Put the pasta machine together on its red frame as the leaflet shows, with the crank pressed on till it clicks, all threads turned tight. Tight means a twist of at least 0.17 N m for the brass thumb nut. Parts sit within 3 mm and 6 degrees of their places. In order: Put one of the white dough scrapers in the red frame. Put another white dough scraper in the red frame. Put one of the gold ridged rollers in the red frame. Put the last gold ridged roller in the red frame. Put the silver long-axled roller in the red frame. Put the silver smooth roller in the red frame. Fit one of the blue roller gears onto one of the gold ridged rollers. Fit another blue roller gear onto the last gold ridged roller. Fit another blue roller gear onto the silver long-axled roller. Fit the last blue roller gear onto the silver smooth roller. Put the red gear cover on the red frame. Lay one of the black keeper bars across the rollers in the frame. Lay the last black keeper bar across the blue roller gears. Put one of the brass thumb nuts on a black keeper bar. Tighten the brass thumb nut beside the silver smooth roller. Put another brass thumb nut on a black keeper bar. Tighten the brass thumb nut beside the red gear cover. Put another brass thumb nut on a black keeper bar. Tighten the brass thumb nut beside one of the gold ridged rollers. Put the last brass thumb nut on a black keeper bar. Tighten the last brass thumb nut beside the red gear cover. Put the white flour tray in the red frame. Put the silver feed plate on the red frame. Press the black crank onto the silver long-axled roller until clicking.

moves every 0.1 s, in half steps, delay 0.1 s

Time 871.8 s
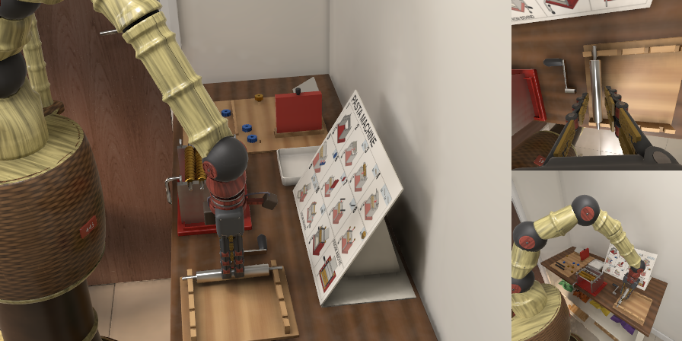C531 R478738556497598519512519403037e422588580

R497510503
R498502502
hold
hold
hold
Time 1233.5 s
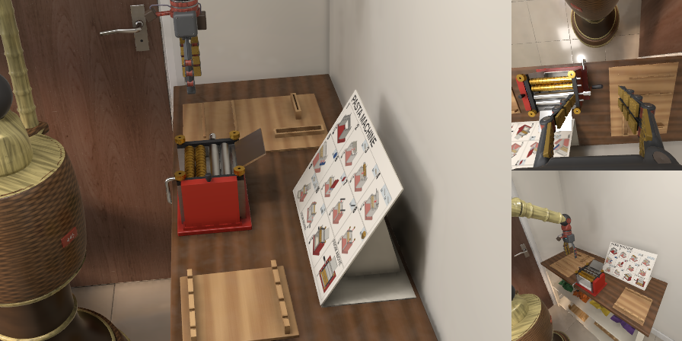C531 R453687671499600499493501600090e354583661

hold
hold
hold
hold
hold
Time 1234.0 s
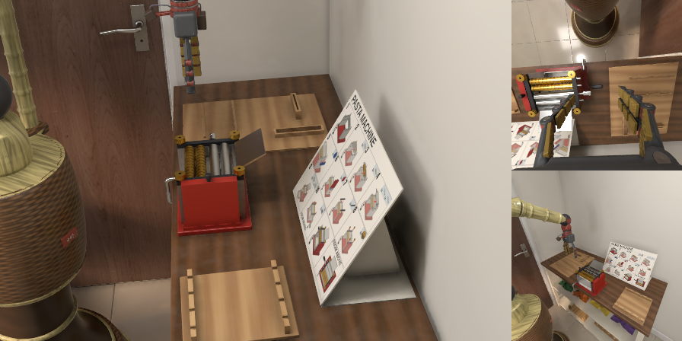C531 R453687671499600499493501600090e354583661

hold
hold
hold
hold
hold
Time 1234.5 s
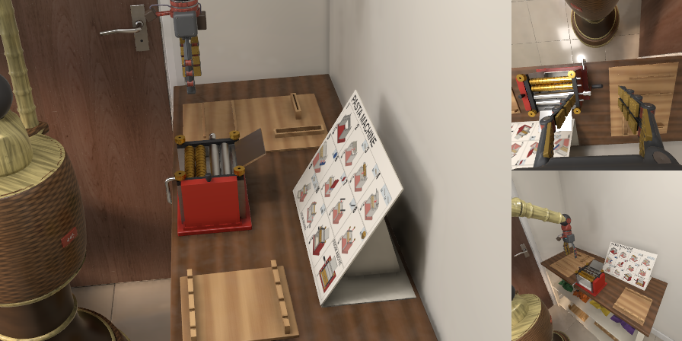C531 R453687671499600499493501600090e354583661

hold
hold
hold
hold
hold
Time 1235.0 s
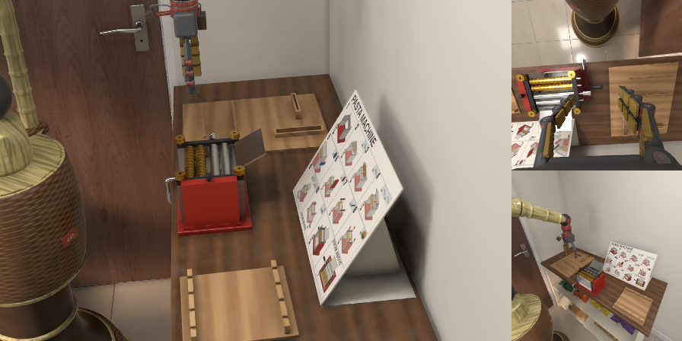C531 R453687671499600499493501600090e354583661

hold
hold
hold
hold
hold
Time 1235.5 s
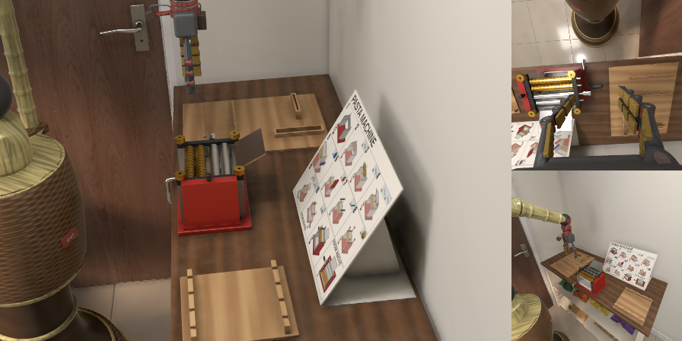C531 R453687671499600499493501600090e354583661

hold
hold
hold
hold
hold
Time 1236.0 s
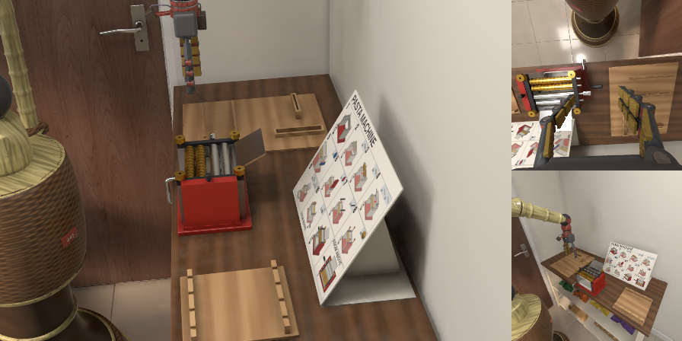C531 R453687671499600499493501600090e354583661

hold
hold
hold
hold
hold
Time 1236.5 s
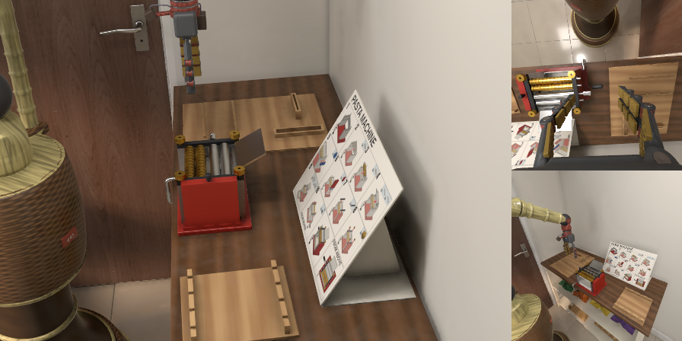C531 R453687671499600499493501600090e354583661

done
